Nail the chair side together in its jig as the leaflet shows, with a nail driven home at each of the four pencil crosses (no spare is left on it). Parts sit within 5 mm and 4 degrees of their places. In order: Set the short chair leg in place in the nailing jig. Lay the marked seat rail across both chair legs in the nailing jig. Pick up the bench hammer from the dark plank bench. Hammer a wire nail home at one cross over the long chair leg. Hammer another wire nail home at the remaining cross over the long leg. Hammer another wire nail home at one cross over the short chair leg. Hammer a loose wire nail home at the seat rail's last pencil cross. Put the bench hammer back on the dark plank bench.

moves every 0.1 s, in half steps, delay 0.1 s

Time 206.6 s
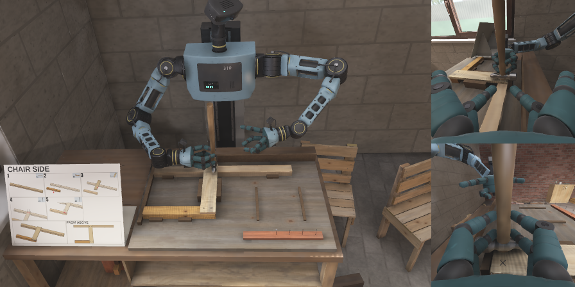C538 R478745536600501498498500400016t518485630i519517631m481517631r481483631e393740608 L512734542402512486486505599112t519591617i519409616m481481631r481520631e613689598

hold
hold
R497498503
R496494502
R486490504
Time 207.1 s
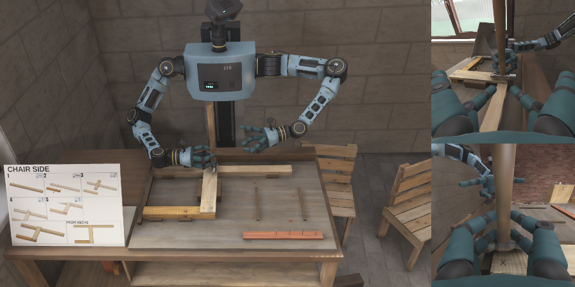C538 R478745537600501498498499400016t518485630i519517631m481518631r481484631e393740608 L512734542402512486486505599112t519591617i519409616m481481631r481520631e612689597

R475486505
R465490507e481486507
R464500506e482488508
R473508503
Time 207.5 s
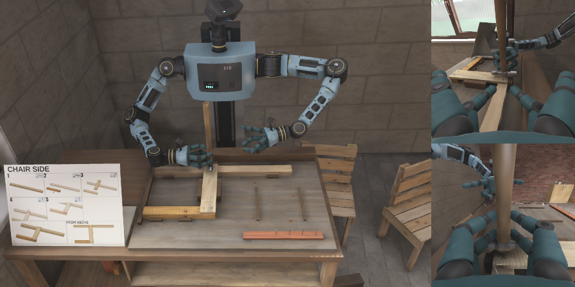C538 R473744537600501497497500400016t518485630i519517631m481518631r481484631e390738610 L512734542402512486486505599112t519591617i519409616m481481631r481520631e613689598

R486510501t500524489i500463476m500461475
R496508502
hold
R500504503
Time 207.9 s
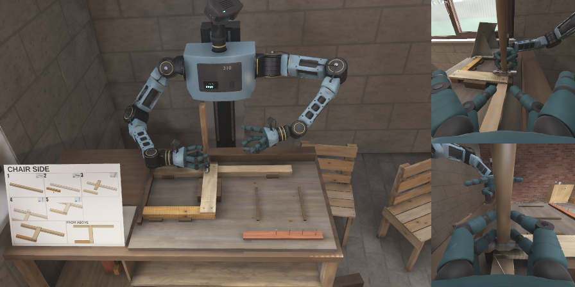C538 R471745537600501497498500400016t518485630i519517631m481517631r481484631e389739610 L512734542402512486486505599112t519591617i519409616m481481631r481520631e613689597

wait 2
R500500503
R500496503
R500490503
R500484503
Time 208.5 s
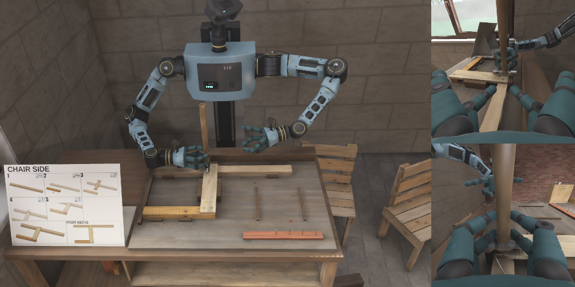C538 R471745537600501498498500400016t518485630i519517631m481517631r481483631e389739610 L512734542402512486486505599112t519591617i519409616m481481631r481520631e612689597

R499480502
R499482502
hold
hold
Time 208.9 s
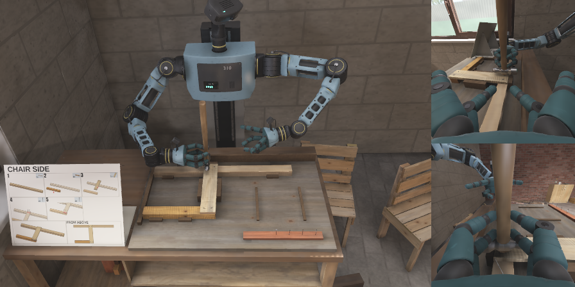C538 R471743537600501498498500400016t518485630i519517631m481517631r481483631e389738610 L512734542402512486486505599112t519591617i519409616m481481631r481520631e613689598

hold
R526420501499500489500
R547378501500500482500
R550504500498500496500e524514484
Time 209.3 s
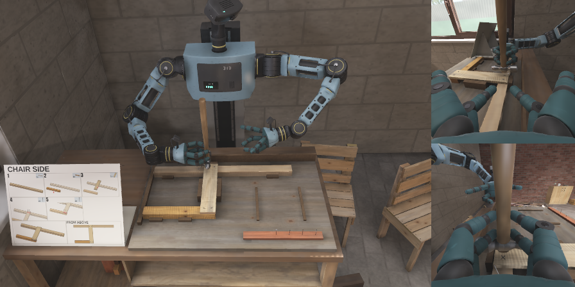C538 R475732537600496498497499400016t518484631i519517631m481517631r481483631e389737608 L512734542402512486486505599112t519591617i519409616m481481631r481520631e613689598

R534654500500500516500e539532497
R510566501500500506500e514514502
R493392505500500487500e483482496
R496460505501500496500t500526486i500464477e489492501
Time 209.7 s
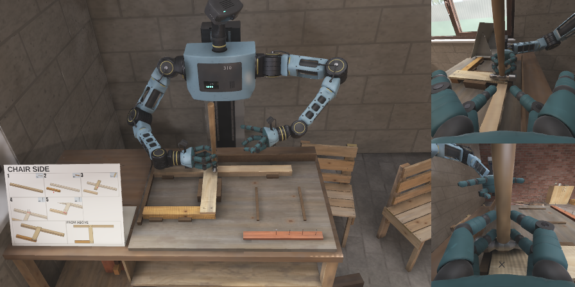C538 R479743536600499497497499400016t518484631i519517630m481517631r481483631e393741608 L512734542402512486486505599112t519591617i519409616m481481631r481520631e613689598

R505606504500500513500e520516501
R502548504500500506500e509510502
R493388505500500487500e484482494
R497460503501500496500e492494501
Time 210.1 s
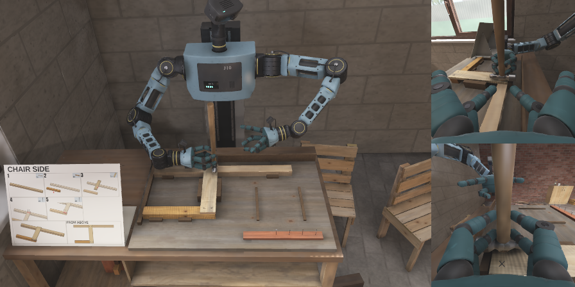C538 R478739536600497497497500400016t519485630i519517631m481517631r481483631e392739608 L512734542402512486486505599112t519591617i519409616m481481631r481520631e613689598

R505606504500500513500e521516503
R502548504500500506500e509510502
R493386505499500486500e482482493
R497460503501500496500e491494498
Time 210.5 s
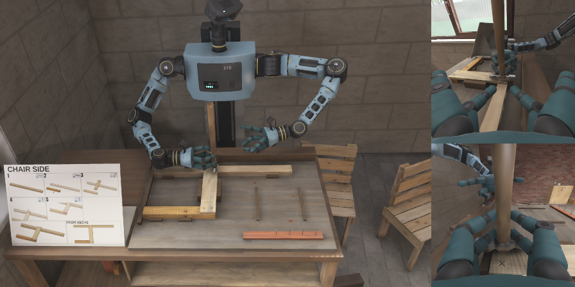C538 R479743536600499497497500400016t519485630i519517631m481517631r481483631e393740608 L512734542402512486486505599112t519591617i519409616m481481631r481520631e613689597

R506606505500500513500e521516500
R503548505500500506500e509508502
R493386505499500486500e484482494
R497458503501498496500e493494499
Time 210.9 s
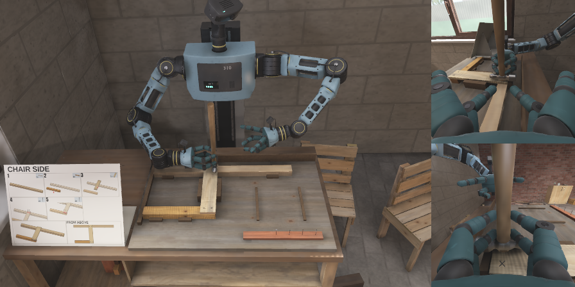C538 R479743536600499497497499400016t519485630i519517631m481517631r481483631e393740608 L512734542402512486486505599112t519591617i519409616m481481631r481520631e613689597

R505604504500498513500e521518500
R502548504500500506500e509510502
R493376505499500486500e481478492
R495384506501500490500
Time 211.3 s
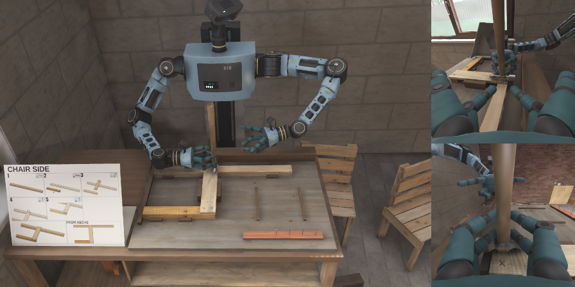C538 R479743536600499497497499400016t519485630i519517631m481517631r481483631e393741608 L512734542402512486486505599112t519591617i519409616m481481631r481520631e613689598

R500498506500498503500
R505584507501500511500
R505582504
R502550501
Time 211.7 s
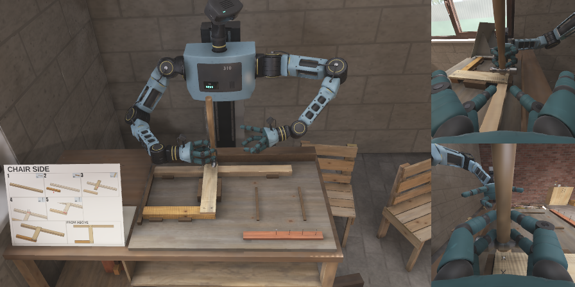C538 R479741537600499497497500400016t519485630i519517631m481517631r481483631e391739608 L512734542402512486486505599112t519591617i519409616m481481631r481520631e613689598

R500526503
R497512503
hold
R499500502
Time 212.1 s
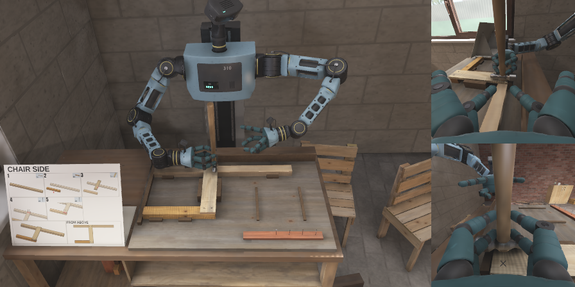C538 R479746537600500497497499400016t519485630i519517631m481517631r481483631e393741609 L512734542402512486486505599112t519591617i519409616m481481631r481520631e613689598

hold
L499500502
hold
R497496503
R495492503
R485488503
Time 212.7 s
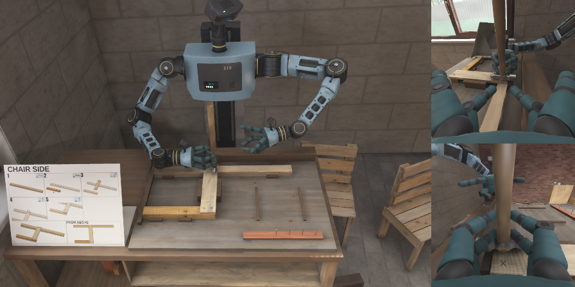C538 R479746537600500497497500400016t519485630i519517631m481517631r481483631e393741608 L512735542402512486486505599112t519591617i519409616m481481631r481520631e612689597

R473486503
R466492505
R466498505
R475506505
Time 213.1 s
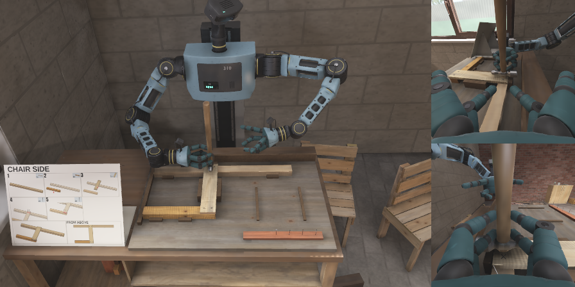C538 R474744537600500497497500400016t519485630i519517631m481517631r481483631e391740610 L512734542402512486486505599112t519591617i519409616m481481631r481520631e612689598

R487508502
R496508502
R500506503
hold
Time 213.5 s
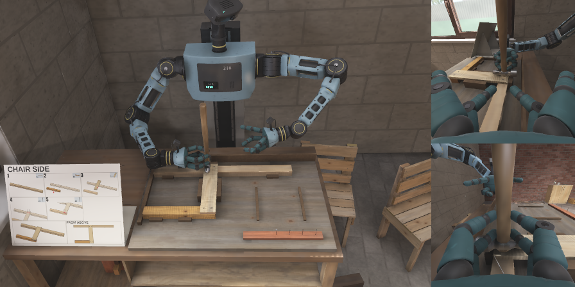C538 R472746537600500497497499400016t519485630i519517631m481517631r481483631e390740611 L512734542402512486486505599112t519591617i519409616m481481631r481520631e612689597

hold
hold
R500492503 L504500493500496500500
R499482502e492490493 L508500481500490500500
R496456502e485484493 L514502459500478500500
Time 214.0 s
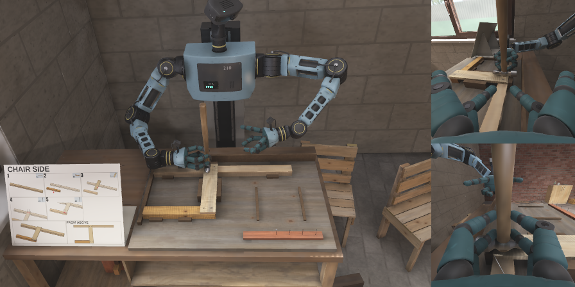C538 R472746537600500497497499400016t519485630i519517631m481517631r481483631e390740611 L512735542402512485486505599112t519591617i519409616m481481631r481520631e612689597

R493432502e480478493 L521504442502468501500
R489412504e475472492 L527504426500460503500
R486406504e477470490 L531504418500456503500
R487420502e481474492 L530504415500454503500
